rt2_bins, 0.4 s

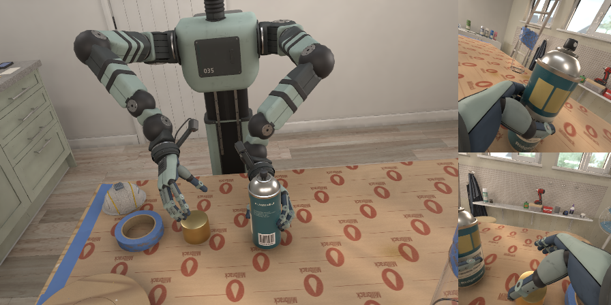R 666 -52 107, 31 61 -72, 94 -31 14, 81, tips 13 -11 103, 18 89 104, 4 89 105, -10 90 102. L 697 97 71, 86 -42 -30, -44 -90 0, 57, tips 13 -5 104, 18 -73 105, 4 -75 105, -10 -76 102. Camera 1225 69 579, -84 -5 -54, 0 100 -9

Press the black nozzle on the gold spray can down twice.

0 132 145 197 103 106 150 0 128 128 128 128 128 128 128 128 128 128 128 128 128 128 128 128 128 128 120 128 128 128 128 128 128 128 128 128 128 128 128
